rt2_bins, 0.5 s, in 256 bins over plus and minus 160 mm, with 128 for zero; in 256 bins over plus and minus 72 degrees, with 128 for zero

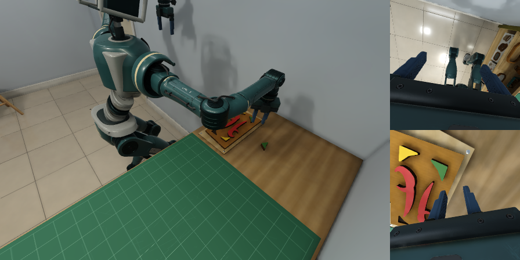R 352 -567 60, 0 0 -100, 58 -81 0, 33. L 394 185 270, 0 0 -100, 0 -100 0, 110. Base. Camera -291 -803 578, 50 51 -70, 73 -68 4

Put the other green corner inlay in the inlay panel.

0 81 67 120 127 128 93 177 128 128 128 128 128 128 0 128 128 128
